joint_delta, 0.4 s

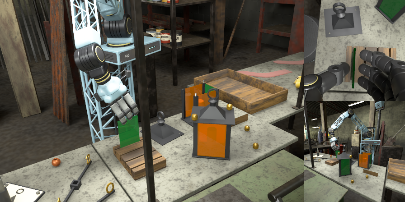R joints 60 43 15 98 13 53 -39, 548 -420 972, 12 38 -92, 96 -29 0, 16, tips 0 -21 176, 30 19 178, 0 19 178, -30 19 178. Torso joints 567. Base. Camera 1318 -1059 1486, -63 65 -42, 74 67 -6

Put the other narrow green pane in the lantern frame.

R499525498502499473492493t500504500i500495500m500495500r500495500 B500500500
